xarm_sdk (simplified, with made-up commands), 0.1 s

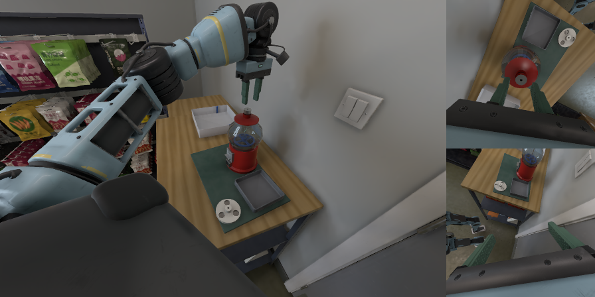R 310 -193 1216, 38 50 -78, 92 -11 38, 110. L 618 304 1168, 1 0 -100, -97 26 0, 44. Base. Head 39 40. Camera 157 54 1369, 60 48 -64, 63 -78 0
right.set_servo_cartesian([309.6, -192.8, 1215.5, 153.7, -30.1, 97.3])
right.set_gripper_position(850)
left.set_servo_cartesian([617.7, 303.6, 1167.8, -179.8, 0.3, -105.1])
left.set_gripper_position(339)
base.move(0.0, 0.0, 0.0)
head.move(39.1, 39.9)

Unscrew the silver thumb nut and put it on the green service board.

right.set_servo_cartesian([309.8, -193.1, 1215.3, 153.7, -30.1, 97.3])
left.set_servo_cartesian([617.7, 303.6, 1166.8, -179.8, 0.3, -133.1])
base.move(0.0, 0.1, 0.0)
head.move(38.9, 40.0)
